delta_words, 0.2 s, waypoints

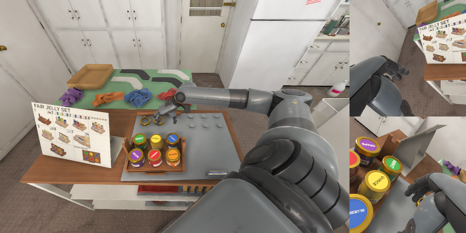R -46 539 479, 0 100 -1, -100 0 1, 74, tips 16 1 124, 28 92 125, 6 92 125, -13 40 66. L -554 248 -20, 0 100 0, 57 0 -82, 96, tips 17 13 122, 29 -106 123, 6 -107 125, -18 -107 121. Base. Head -35 46. Camera 693, 0 72 69, 100 0 0

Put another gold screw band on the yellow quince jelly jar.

R left 20 down 1 away 43 cw 4 tipright 1 close 1t501501500i500500500m500500500r500500501 L right 0 B500500500 E500500
